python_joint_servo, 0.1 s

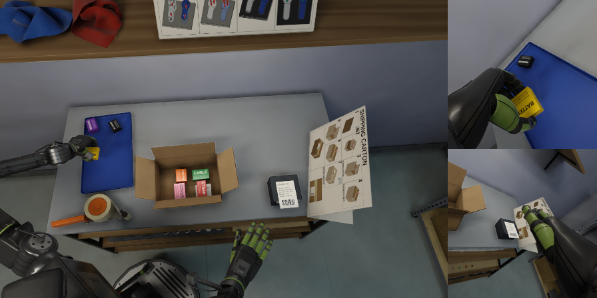R joints 77 70 -53 137 61 -77 53, 437 -220 298, 30 5 -95, 93 20 30, 30, tips 55 104 74, 27 144 97, 4 154 102, -18 145 97, -40 122 85. L joints 39 107 -63 118 51 -45 74, 354 533 106, 0 0 -100, -82 -58 0, 48, tips 16 -12 124, 21 -76 125, 4 -74 126, -13 -72 121, -27 -90 109. Torso joints 458. Base. Camera 314 -238 1237, 34 28 -90, 66 -75 1
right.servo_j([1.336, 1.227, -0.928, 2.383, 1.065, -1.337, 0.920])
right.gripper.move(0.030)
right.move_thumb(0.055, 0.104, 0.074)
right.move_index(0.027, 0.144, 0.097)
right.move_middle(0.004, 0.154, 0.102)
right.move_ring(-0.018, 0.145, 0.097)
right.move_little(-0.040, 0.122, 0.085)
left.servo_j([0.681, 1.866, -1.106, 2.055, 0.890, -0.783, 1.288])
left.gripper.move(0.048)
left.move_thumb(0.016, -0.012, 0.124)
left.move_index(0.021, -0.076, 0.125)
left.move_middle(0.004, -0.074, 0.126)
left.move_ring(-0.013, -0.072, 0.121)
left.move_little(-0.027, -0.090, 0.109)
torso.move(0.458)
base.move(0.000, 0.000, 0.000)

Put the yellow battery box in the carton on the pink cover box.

right.move_index(0.027, 0.143, 0.096)
right.move_middle(0.004, 0.154, 0.101)
right.move_ring(-0.017, 0.145, 0.098)
right.move_little(-0.040, 0.123, 0.084)
left.servo_j([0.698, 1.857, -0.956, 2.133, 1.034, -0.859, 1.097])
left.gripper.move(0.033)
left.move_thumb(0.014, -0.027, 0.122)
left.move_index(0.021, -0.072, 0.125)
left.move_middle(0.004, -0.068, 0.124)
left.move_ring(-0.013, -0.069, 0.121)
